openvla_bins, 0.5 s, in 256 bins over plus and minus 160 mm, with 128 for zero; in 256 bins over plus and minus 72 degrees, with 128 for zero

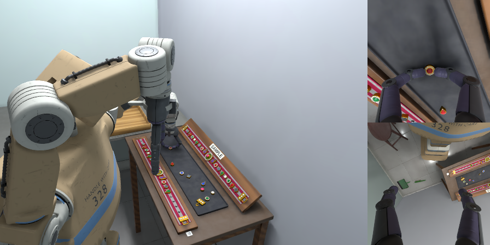R -60 66 716, -2 87 48, 4 -48 87, 126, tips 0 -74 146, 0 74 147. L -77 148 1662, -2 87 49, 99 8 -10, 16, tips 0 18 130, 0 -14 130. Base. Camera 947, 2 -87 -49

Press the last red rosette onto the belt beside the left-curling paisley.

128 128 128 128 128 128 255 128 128 128 128 128 128 111 123 86 128 126 127 1 128 125 127 128 132 127 128 128 128
